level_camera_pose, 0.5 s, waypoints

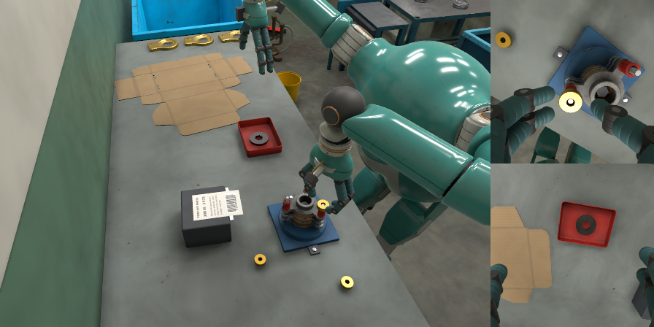R 17 443 874, 0 100 0, 41 0 -91, 126, tips 0 -75 146, 12 74 147, -12 74 147. L 159 575 481, 0 100 -1, -72 0 70, 35, tips 0 27 145, 12 -25 146, -12 -25 146. Base. Camera 715, -1 70 72, 100 1 0
R504611469500600500541500409126t500500500i500500500m500500500 L540644370500600499428500570035t500500500i500500500m500500500 B500500500

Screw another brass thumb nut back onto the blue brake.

L516644358499600499404500529033t500499501i500500501m500500501
